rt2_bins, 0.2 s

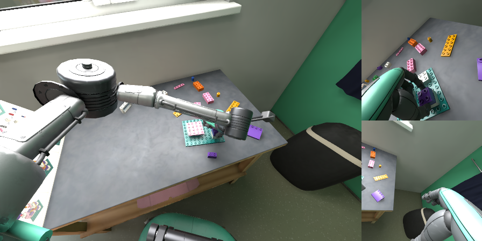R 395 -339 377, 0 0 -100, 100 0 0, 96, tips 15 -12 123, 21 106 124, 4 106 125, -13 107 122, -28 104 102. L 496 -35 46, 2 1 -100, -92 -39 -2, 14, tips 16 -27 123, 21 -67 125, 7 -45 63, -10 -43 56, -22 -42 51. Base. Head 12 40. Camera 174 18 507, 59 16 -79, 20 -98 -4

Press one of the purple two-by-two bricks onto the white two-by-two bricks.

0 128 128 128 128 128 128 0 128 128 128 128 128 128 128 128 128 128 128 128 128 128 128 128 128 123 128 128 128 255 129 126 126 129 131 126 128 128 128 128 128 128 128 128 128 128 128 128 128 128
